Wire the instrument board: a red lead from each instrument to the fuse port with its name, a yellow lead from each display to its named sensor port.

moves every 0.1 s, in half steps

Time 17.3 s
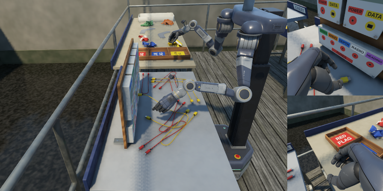C532 R557643706449579465439496579026t515526624i521567626m504567625r488568622l472570609e654658683 L511681496444574537559504581017t514475625i515431625m507457574r490460566l478461560e633658494

L497562462500518500500e507484473
L489554491500510500500
L487538505
L492518509
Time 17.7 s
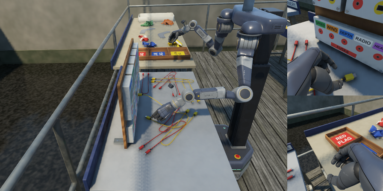C532 R557643706450579465439496579026t515526624i521567626m504567625r488568622l472570609e654658683 L509692495447574541564503576017t514475625i515431625m507457574r490460566l478461560e632657491

hold
L502498501
hold
hold
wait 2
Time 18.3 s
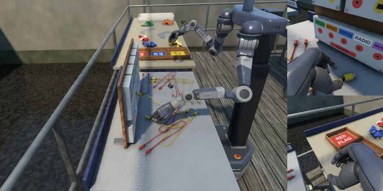C532 R557643706450579465439496579026t515526624i521567626m504567625r488568622l472570609e654658683 L509692495447574541564503577017t514475625i515431625m507457574r490460566l478461560e632657492

hold
L502498501
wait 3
L483512514
L467524527
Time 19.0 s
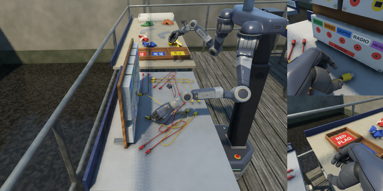C532 R558643706449579465439496579026t515526624i521567626m504567625r488568622l472570609e654658683 L506694497447574541564503576017t514475625i515431625m507457574r490460566l478461560e630657492

L469532528
L480536517
L489532511
L496524505
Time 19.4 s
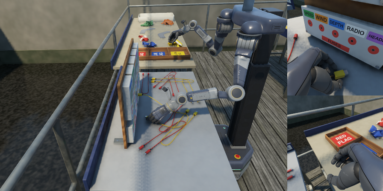C532 R557643707450579465439496579026t515526624i521567626m504567625r488568622l472570609e654658683 L501701501447574541564503577016t515475625i515431625m507457574r490460566l478461560e624658496

L500512500
hold
hold
hold
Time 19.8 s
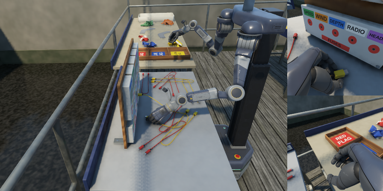C532 R558643707449579465439496579026t515526624i521567626m504567625r488568622l472570609e654658683 L501702501447574541564503577016t517475625i515431625m507457574r490460566l478461560e624658496

Lt498495500i500505500
hold
Lt498495500i500505500
Lt498494500i500505500
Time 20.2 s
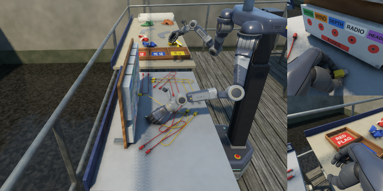C532 R557643707449579465439496579026t515526624i521567626m504567625r488568622l472570609e654658683 L501702501447574541564503576010t517472625i515436625m507457574r490460566l478461560e624658496

Li501505500
Lt498494499i501505500
Lt498493499i501505500
Lt498492498i501505498
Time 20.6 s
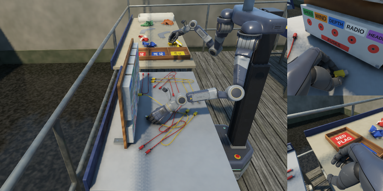C532 R557643707449579465439496579026t515526624i521567626m504567625r488568622l472570609e654658683 L501702501447574541564503576006t518469625i516440626m506457574r490460566l478461560e624658496

Lt499483494i502514494m500500497r500500498l501499498
Lt500475490i504522490r500500497
L503492497t500474489i504524489m500500497l501499497
L503468497t500475490m500500497r500500497e501492487
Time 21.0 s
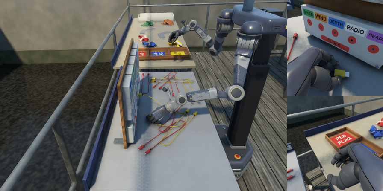C532 R557643707450579465439496579026t515526624i521567626m504567625r488568622l472570609e654658683 L501701501447574541564503577002t513465624i522441625m507457571r490460563l479460557e624658496

L505440504500496500500t502479492i495520491m500500497r500500497l501500498e505494489
L512418514500492500500t504487496i499514495m500500497r500500497l500500498e506502501
L521408527500484500500t504489497i500511496m500500497r500500497l500500498e505510513
L527404538498476499500t504488496i500513495m500500497l500500498e499514523
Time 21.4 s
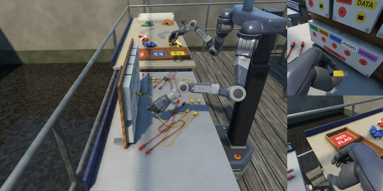C532 R557643706449579465439496579026t515526624i521567626m504567625r488568622l472570609e654658683 L504683505444574536557503582004t513467624i516440625m507456567r490460560l479460555e626658496

L533410551498470499500t503484495i502515495m500500497r500499497l500499498e487514529
L535420561500466500500t502482494i503518494m500500497l500499498e472508529
L534424567500464500500t502479492i503520492m500499498l500499498e456498527
L531424570500462500500t503477491i503522490m500499498r500499499l500499498e437486525
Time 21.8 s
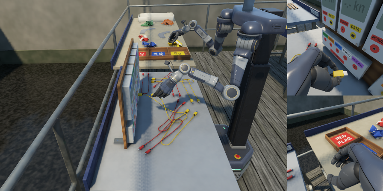C532 R557643707450579465439496579026t515526624i521567626m504567625r488568622l472570609e654658683 L511665517437575520534504594003t513466624i516440625m507456564r490459557l478459552e621660502

L531424570500464500500t503475490i504524489m500499499e424476526
L534424569500464500500r500499499e415468531
L518434564500466500500r500499499
L485452555499470497500t505476490r500499499
